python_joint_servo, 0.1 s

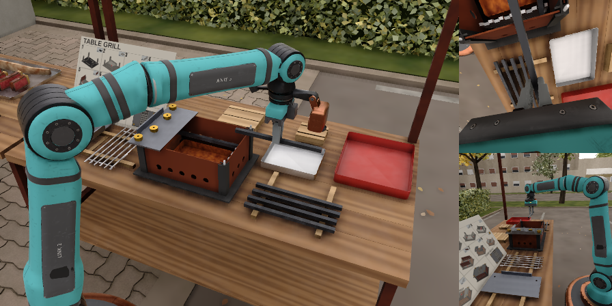R joints 19 8 87 0 85 55, 702 -219 172, 0 1 -100, 96 27 0, 11. Base. Camera -106 -711 796, 62 52 -59, 64 -77 0
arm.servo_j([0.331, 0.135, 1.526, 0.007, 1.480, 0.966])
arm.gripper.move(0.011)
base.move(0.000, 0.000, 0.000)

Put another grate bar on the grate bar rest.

arm.servo_j([0.417, 0.190, 1.505, 0.000, 1.443, 0.882])
arm.gripper.move(0.001)
